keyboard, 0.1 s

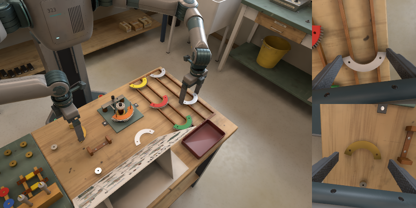R -287 767 503, 0 100 0, 65 0 -76, 128. L 246 797 751, 0 100 0, 75 0 66, 113. Base. Camera 821, 7 76 65, 100 -9 0

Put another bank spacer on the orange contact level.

L> r4 x6
